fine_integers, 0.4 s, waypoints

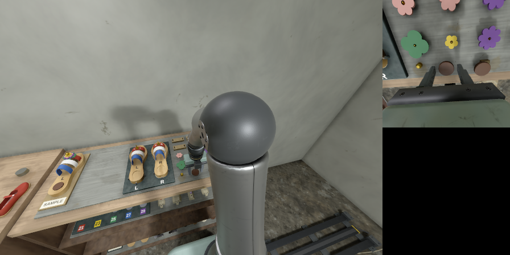R 399 13 36, 0 0 -100, 1 -100 0, 54. Base. Camera 17 129 624, 77 -19 -60, -24 -97 0
39901,1304,3630,31403,204,28,5412,0,0,0

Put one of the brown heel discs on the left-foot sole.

39906,1291,3605,31469,198,47,2212,5,0,0
